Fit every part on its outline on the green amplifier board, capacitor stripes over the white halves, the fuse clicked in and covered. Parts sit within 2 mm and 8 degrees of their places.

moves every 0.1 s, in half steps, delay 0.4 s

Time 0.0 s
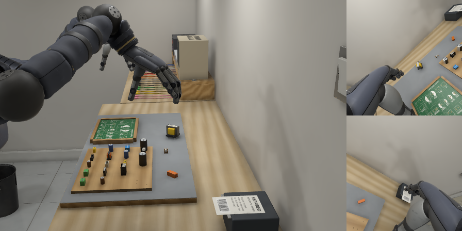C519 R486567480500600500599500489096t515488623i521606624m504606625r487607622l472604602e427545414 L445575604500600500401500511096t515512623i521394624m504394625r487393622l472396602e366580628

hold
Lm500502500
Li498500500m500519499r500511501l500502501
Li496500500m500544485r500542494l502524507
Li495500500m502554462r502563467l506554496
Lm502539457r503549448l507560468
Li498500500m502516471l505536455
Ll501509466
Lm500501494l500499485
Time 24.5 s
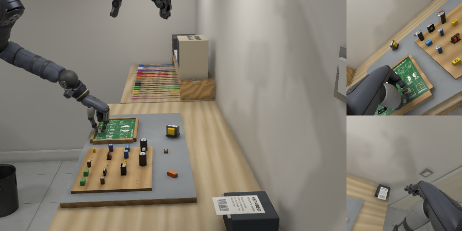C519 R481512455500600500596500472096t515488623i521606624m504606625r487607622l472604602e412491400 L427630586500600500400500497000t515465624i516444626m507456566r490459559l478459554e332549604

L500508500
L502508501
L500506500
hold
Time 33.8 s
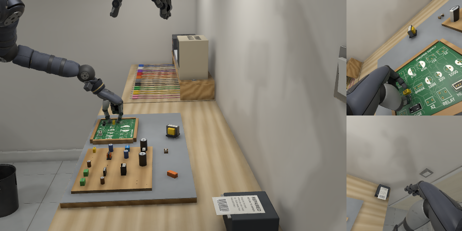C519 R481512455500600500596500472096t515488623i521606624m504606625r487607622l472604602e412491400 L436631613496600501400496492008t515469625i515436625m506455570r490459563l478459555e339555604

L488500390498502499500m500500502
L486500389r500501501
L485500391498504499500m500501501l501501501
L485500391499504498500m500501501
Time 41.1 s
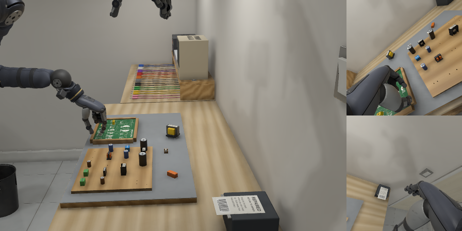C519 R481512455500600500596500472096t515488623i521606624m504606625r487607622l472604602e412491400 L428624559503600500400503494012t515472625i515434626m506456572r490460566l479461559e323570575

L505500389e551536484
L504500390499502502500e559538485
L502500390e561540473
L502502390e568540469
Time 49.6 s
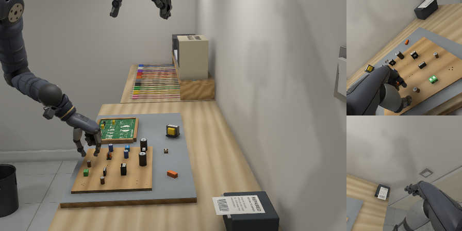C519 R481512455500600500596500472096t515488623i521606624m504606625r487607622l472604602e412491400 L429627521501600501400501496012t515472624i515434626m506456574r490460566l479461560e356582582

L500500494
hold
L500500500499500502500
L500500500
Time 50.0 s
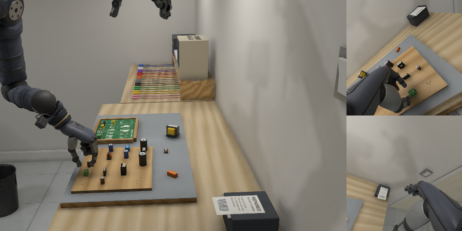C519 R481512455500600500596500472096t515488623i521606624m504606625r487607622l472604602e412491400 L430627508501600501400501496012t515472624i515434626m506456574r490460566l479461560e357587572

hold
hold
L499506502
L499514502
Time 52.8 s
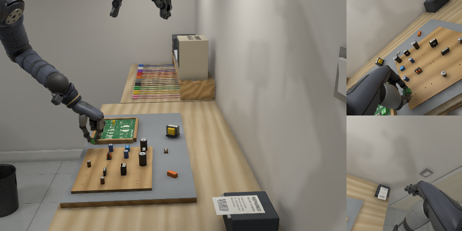C519 R481512455500600500596500472096t515488623i521606624m504606625r487607622l472604602e412491400 L428624555500600500400500496002t515466625i516443626m506456567r490459559l478460553e351552611

L497500612e409510462
L495498613e421520457
L495500611e449516468
L496502610e472508481
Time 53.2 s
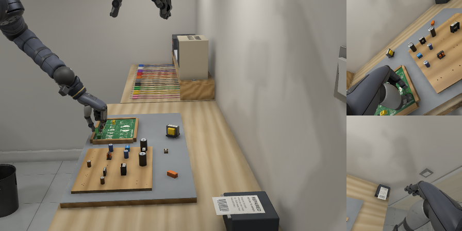C519 R481512455500600500596500472096t515488623i521606624m504606625r487607622l472604602e412491400 L428624578499600500400499496002t515466625i516443626m506456567r490459559l478460553e343537615

L497504606e490504493
L499506600e502502501
L498512583e507512498
L498516562e505526491
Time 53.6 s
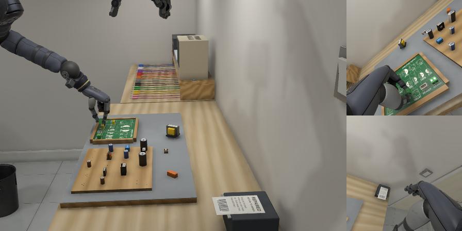C519 R481512455500600500596500472096t515488623i521606624m504606625r487607622l472604602e412491400 L426624603500600500400500496002t515466625i516443626m506456567r490459559l478460553e331540609

L498522535e504532487
L500522515e504528489
L499516504e500524487
L500508500e497520489
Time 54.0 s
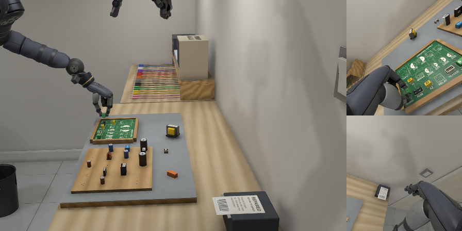C519 R481512455500600500596500472096t515488623i521606624m504606625r487607622l472604602e412491400 L426626621500600500400500496002t515466625i516443626m506456567r490459559l478460553e332542608

Le498512493
hold
hold
L500500500499498498500e495510490
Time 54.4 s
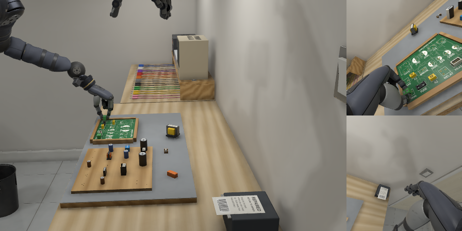C519 R481512455500600500596500472096t515488623i521606624m504606625r487607622l472604602e412491400 L426630623500600500400500496002t515466625i516443626m506456567r490459559l478460553e333547606

L500502500497494495500e491520481
L500504500e492524479
L498506499e496522484
L498506499e498518487
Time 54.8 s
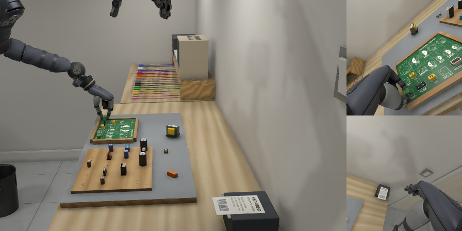C519 R481512455500600500596500472096t515488623i521606624m504606625r487607622l472604602e412491400 L426630623500600500400500496002t515466625i516443626m506456567r490459559l478460553e332549605

L500506500e500516487
Le500510492
hold
L500500500
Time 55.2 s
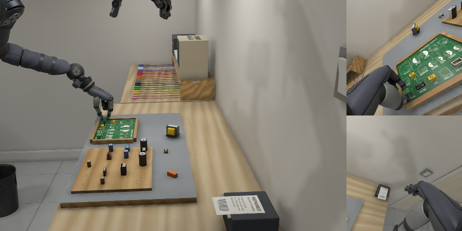C519 R481512455500600500596500472096t515488623i521606624m504606625r487607622l472604602e412491400 L426631623502600499400502493002t515466625i516443626m506456567r490459559l478460553e331553601

hold
Lt501495499i501506498r500499500
L500502500t500498500i500502500e500508494
L500506500501500498500t500501500i500499500r500501500e500516487
Lt500502500i500498500r500501500e499512491
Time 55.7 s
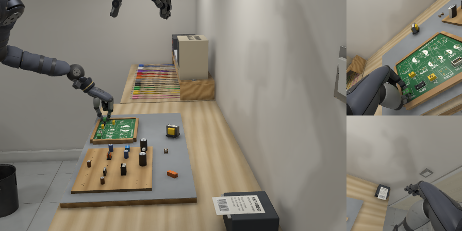C519 R481512455500600500596500472096t515488623i521606624m504606625r487607622l472604602e412491400 L426632623502600499400502493002t515466625i516443626m506456567r490459559l478460553e331555600

Lt500503499i500497499
Lt500504500i499496500
Lt500504500i499494500m500500502r500500502l500500502
L500492500i499496499r500500504e497504495
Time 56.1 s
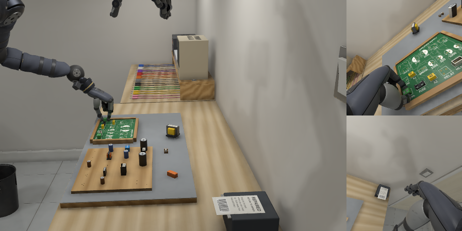C519 R481512455500600500596500472096t515488623i521606624m504606625r487607622l472604602e412491400 L426632623503600499400503493005t515468625i516442627m506456567r490459559l478460553e331557598

L501482498t500504500i500498499m500500502r500500504e494504492
L504468489t500502500m500500502r500500504l500500502e492500493
L510460476t500502500i500496500m500500502r500500502e491506489
L522468448t500501500m500500502r500500502l500500502e497518482
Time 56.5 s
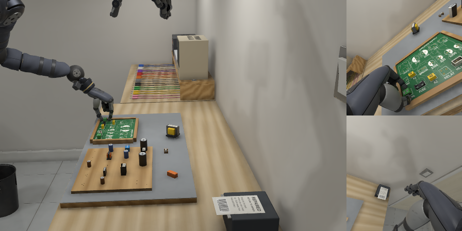C519 R481512455500600500596500472096t515488623i521606624m504606625r487607622l472604602e412491400 L426632623503600499400503494010t515471624i515437626m506456569r490460561l478460555e331557598

L534484423m500500502e507530477
L539494405499502502500m500500502l500500501e515540471
L544498398m500500502l501501502
L544500396
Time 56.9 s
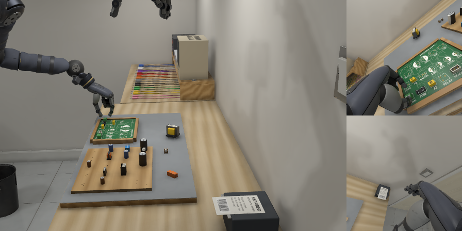C519 R481512455500600500596500472096t515488623i521606624m504606625r487607622l472604602e412491400 L428625617503600499400503493014t515474624i515434625m506456571r490460565l478460557e329559595

L542500398500502500500m500500501
L542498398
L544500398501502502500
L544500398
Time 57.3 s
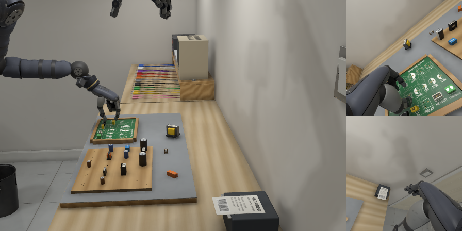C519 R481512455500600500596500472096t515488623i521606624m504606625r487607622l472604602e412491400 L438624596502600499400502494015t515474624i515432625m506456573r490460566l479461559e334569588

L544502398
L541506400
L539510407500502500500
L531510426
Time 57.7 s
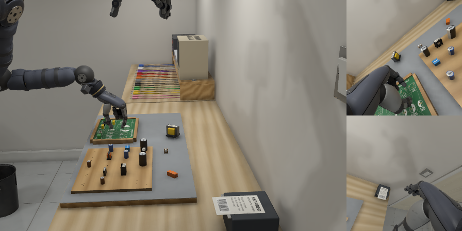C519 R481512455500600500596500472096t515488623i521606624m504606625r487607622l472604602e412491400 L447624574501600500400501495015t515474624i515432625m506456574r490460566l479461559e343580578

L523510444e530516478
L512508468e520504502
L506504487e512498514
hold
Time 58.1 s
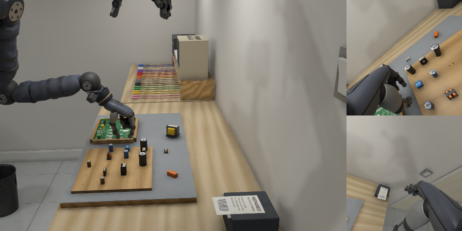C519 R481512455500600500596500472096t515488623i521606624m504606625r487607622l472604602e412491400 L455626555501600500400501496015t515474624i515432625m506456574r490460566l479461559e352588567

hold
L498500499499500502500
hold
L500500500
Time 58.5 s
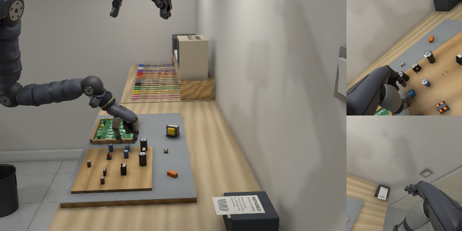C519 R481512455500600500596500472096t515488623i521606624m504606625r487607622l472604602e412491400 L457627550501600500400501496015t515474624i515432625m506456574r490460566l479461559e355588568

hold
L499506502
L500514500
L500522500
L500526500t500496500i500504500
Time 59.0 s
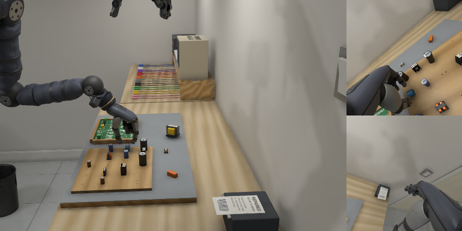C519 R481512455500600500596500472096t515488623i521606624m504606625r487607622l472604602e412491400 L457627550500600500400500496015t515474624i515432625m506456574r490460566l479461559e355588568

L500522500t500495500i500505500
L500514500t500495500i500505500
Lt500496500i500505500
Lt500496500i500505500
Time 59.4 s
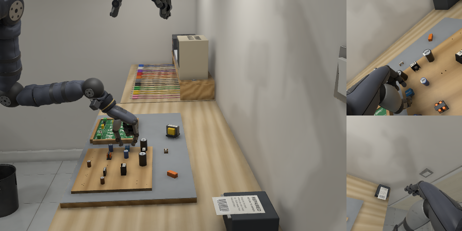C519 R481512455500600500596500472096t515488623i521606624m504606625r487607622l472604602e412491400 L457631550500600500400500496015t515474624i515432625m506456574r490460566l479461559e355588567

Lt500496500i500505500
L500498500t500498499i500503499
L500488500t501494498i501506498m500500498r500500498l500500498
L499470502m500500497r500500497
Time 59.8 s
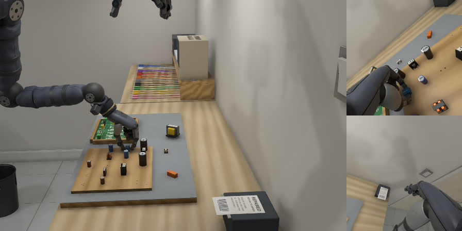C519 R481512455500600500596500472096t515488623i521606624m504606625r487607622l472604602e412491400 L457633550500600500400500496006t515468624i515439626m506456574r490460566l479461559e355588567

L493442508t501493498i501506498m500500497l501500497
L485424521m500500497r500500497
L469438547m500500497r500500497l500500498
L451464571m500500497l500499498
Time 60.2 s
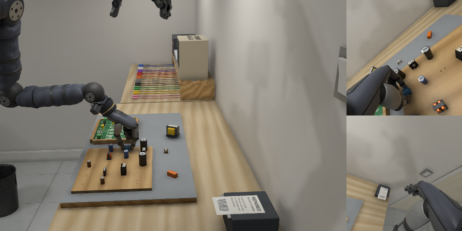C519 R481512455500600500596500472096t515488623i521606624m504606625r487607622l472604602e412491400 L457632550500600500400500496005t515468624i516440626m506456573r490460565l479461558e355588567

L442486587
L438496592m500500498r500499498l500499499
L438504592
L439510590
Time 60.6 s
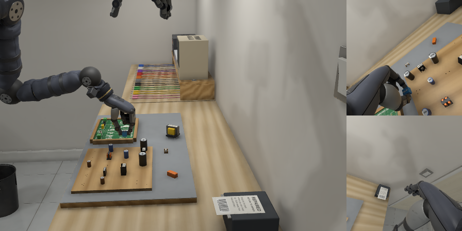C519 R481512455500600500596500472096t515488623i521606624m504606625r487607622l472604602e412491400 L452619557500600500400500496004t515467624i516440625m507456569r490460561l479461555e349584576

L441526589
L446540582
L455548566
L469546547
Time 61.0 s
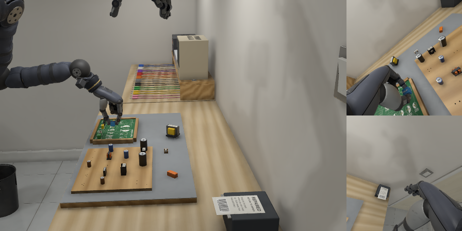C519 R481512455500600500596500472096t515488623i521606624m504606625r487607622l472604602e412491400 L439618577500600500400500496004t515467624i516440625m507456567r490459559l479459554e334571585

L484532526
L493516508
L498506499
hold
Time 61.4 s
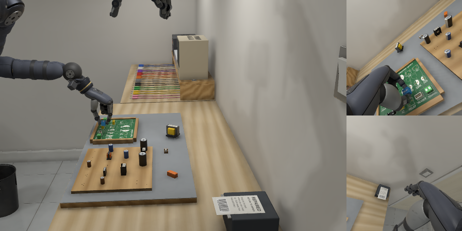C519 R481512455500600500596500472096t515488623i521606624m504606625r487607622l472604602e412491400 L428627593500600500400500496004t515467624i516440625m507456567r490459559l479459554e326563588

hold
hold
L498502501501500496500
L498504501500498494500
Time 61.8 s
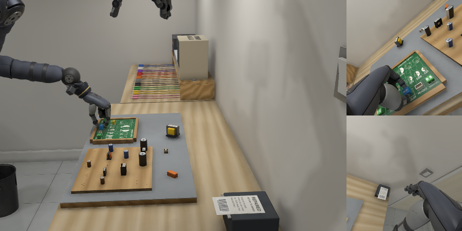C519 R481512455500600500596500472096t515488623i521606624m504606625r487607622l472604602e412491400 L427630595500600500400500496004t515467624i516440625m507456567r490459559l479459554e326563588

L498504499
L501504498
L500506500
L500508500
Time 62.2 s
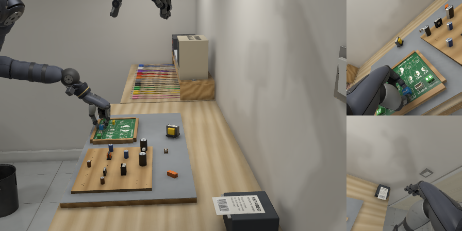C519 R481512455500600500596500472096t515488623i521606624m504606625r487607622l472604602e412491400 L427630595502600500400502496004t515467624i516440625m507456567r490459559l479459554e325563587

hold
hold
hold
Lt501488497i502512496r499499500
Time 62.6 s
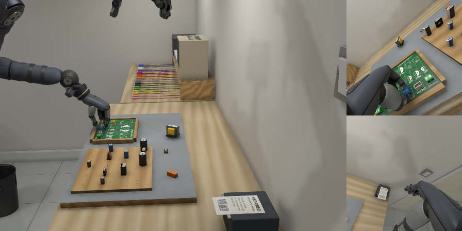C519 R481512455500600500596500472096t515488623i521606624m504606625r487607622l472604602e412491400 L427632595503600500400503495004t515467624i516440625m507456567r490459559l479459554e325563587

L500502500t502481494i503519493l500500499
L500504500t503477492i504522491m500500498r500499498l500499498
L500506500i504522491m500500497r500499498
L500508500498500499500r500499498l500499498
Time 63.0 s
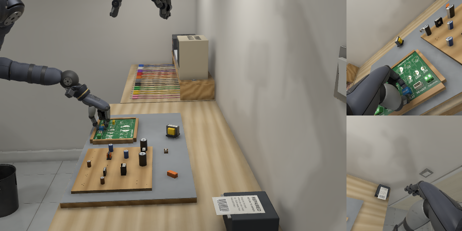C519 R481512455500600500596500472096t515488623i521606624m504606625r487607622l472604602e412491400 L427632595503600500400503495004t515467624i516441625m507456567r490459559l479459554e325563587

L500508500
hold
L500506500
hold
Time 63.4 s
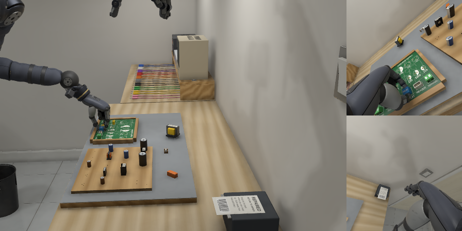C519 R481512455500600500596500472096t515488623i521606624m504606625r487607622l472604602e412491400 L427632595503600499400503495003t515466624i518441625m507456564r490457557l478458552e325563587

hold
L500504500t501489496i500512496
L500502500t500501500i500501500
Lt500501500i500499500
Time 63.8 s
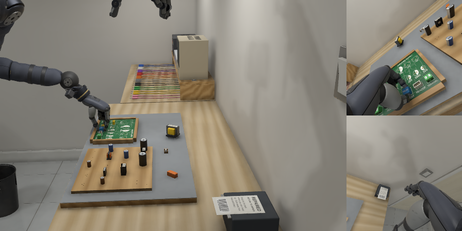C519 R481512455500600500596500472096t515488623i521606624m504606625r487607622l472604602e412491400 L427632595503600499400503495003t515466624i517441625m507456564r490457557l478458551e325563587

Lt500502500i501497500
Lt500503500i500496500
L500500500499502502500
L500492500501502504500t500504500i500498500
L500484500503500505500
L504480501
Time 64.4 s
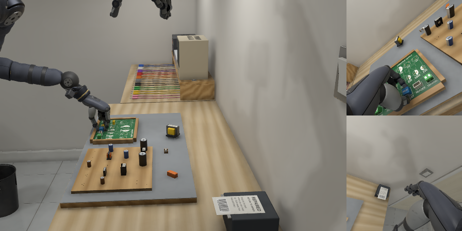C519 R481512455500600500596500472096t515488623i521606624m504606625r487607622l472604602e412491400 L427633595503600499400503495007t515469624i517437626m507456564r490457557l478458551e325563587

L508480502i499499500m500501504r500502503l500500502
L513484504m500501507r500503504l501502505
L521490506i498499500m500501507r500502506l500501503
L525496508m500500506r500500505l501502504
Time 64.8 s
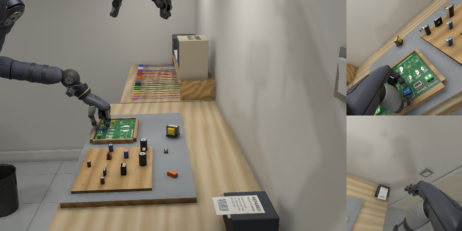C519 R481512455500600500596500472096t515488623i521606624m504606625r487607622l472604602e412491400 L427630595500600500400500496011t515472624i517436626m507456564r490457557l478458551e326563588

L523500507m500500502l501501504
L515504505m499500502r500500502l501501503
L506508502r500500502l500500502
L500516500m500499502
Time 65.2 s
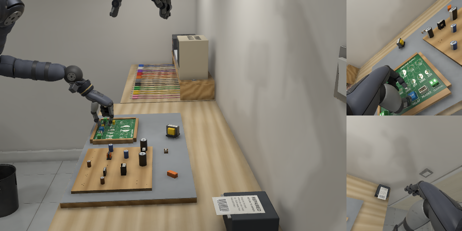C519 R481512455500600500596500472096t515488623i521606624m504606625r487607622l472604602e412491400 L431628596500600500400500496011t515472624i515435626m507457572r490460563l478460556e329563590

L498522499l500500501
L498528499t501499501
L500528500t501499501
L498528501
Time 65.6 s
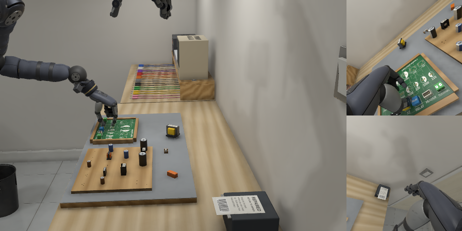C519 R481512455500600500596500472096t515488623i521606624m504606625r487607622l472604602e412491400 L433628597501600500400501496012t515473624i515434626m506457574r490460566l479461559e331564591

hold
Lt501502502
Lt501504502
Lt500509503
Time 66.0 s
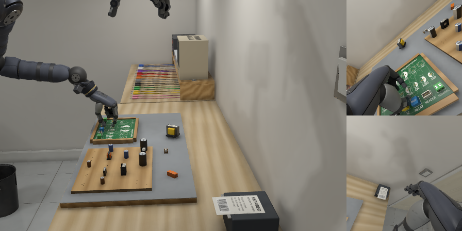C519 R480512454500600500596500472096t515488623i521606624m504606625r487607622l472604602e412491400 L433629597500600500400500496009t514469623i515434626m507456574r490460566l479461560e332565591

L494502500t500511502
L492486500t499512502
L492474498t499513502
L495476490t499513502
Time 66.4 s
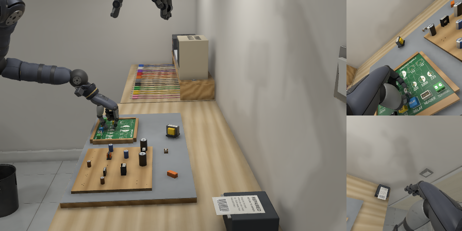C519 R482513455500600500596500472096t515488623i521606624m504606625r487607622l472604602e412491400 L434632597500600500400500496005t516465624i515434626m507456574r490460566l479461560e332566591

L499484475t499511501
L507482444t500500499
L512480414t500492499i500501500
L513484397t501485497i501507498m500500499l500500499
